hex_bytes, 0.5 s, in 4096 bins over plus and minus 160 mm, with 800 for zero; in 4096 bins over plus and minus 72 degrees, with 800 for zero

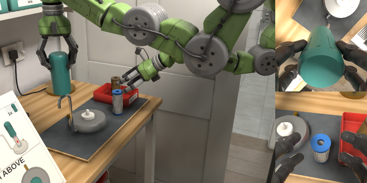R -47 441 1056, -78 59 21, 26 0 97, 57, tips 18 -37 147, 18 36 146, -18 36 147, -18 -36 147. L -241 295 864, 0 100 0, 98 0 20, 38, tips 18 27 146, 18 -27 146, -18 -28 146, -18 28 146. Base. Camera 592, 0 41 91, 100 -1 0

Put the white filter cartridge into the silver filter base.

7097F29B68008008009228018108018007F27FF8007E880180080D7FF7FF8047FE800800800D158008008008008008008008007F3800800800800800800
